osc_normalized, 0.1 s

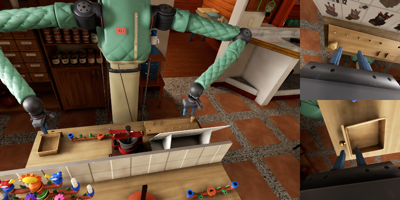R 446 -537 95, 0 3 -100, 100 3 0, 30. L 472 383 145, 0 0 -100, -4 -100 0, 46. Base. Camera 1236 -127 975, -73 21 -65, 21 97 9

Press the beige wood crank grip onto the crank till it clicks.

[-0.010, -0.012, -0.013, -0.019, 0.004, -0.001, 0.46, -0.040, 0.102, -0.054, 0.005, -0.002, 0.013, 0.16, 0.000, 0.000, 0.000]
